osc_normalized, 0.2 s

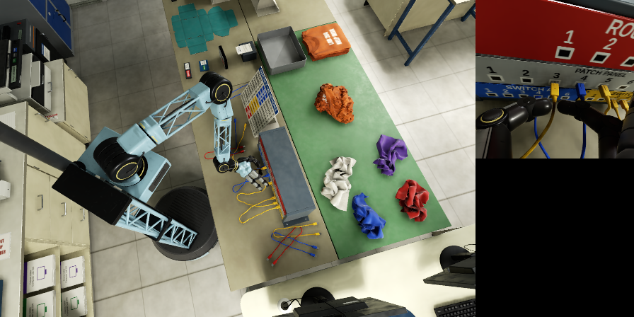R 478 -437 110, 45 -67 -59, -76 -64 14, 7, tips 0 -17 158, 30 125 157, 0 14 160, -30 123 159. Camera -26 -639 1659, 30 22 -93, 48 -88 -5

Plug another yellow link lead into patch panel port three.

[0.000, 0.000, 0.000, 0.000, 0.000, 0.000, 0.99, 0.000, 0.010, 0.003, 0.000, 0.004, -0.008, 0.000, 0.000, 0.005, 0.000, 0.000, 0.000]
